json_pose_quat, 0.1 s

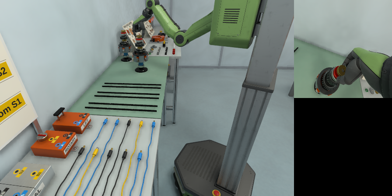R 665 -103 1056, 0 0 -100, 99 15 0, 24, tips 15 19 125, 15 73 125, 6 45 70, -10 42 62. Base. Camera -124 899 1303, 51 -69 -51, -82 -58 -4
{"arm": {"position": [0.665, -0.103, 1.056], "rotation": [0.001, 0.652, 0.758, 0.002], "gripper": 0.024, "thumb": [0.015, 0.019, 0.125], "index": [0.015, 0.073, 0.125], "middle": [0.006, 0.045, 0.070], "ring": [-0.010, 0.042, 0.062]}, "base": [0.000, 0.000, 0.000]}

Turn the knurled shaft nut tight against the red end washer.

{"arm": {"rotation": [0.001, 0.653, 0.757, 0.000], "gripper": 0.022, "thumb": [-0.001, 0.023, 0.125], "index": [0.030, 0.069, 0.125], "middle": [0.006, 0.045, 0.069], "ring": [-0.010, 0.042, 0.061]}}
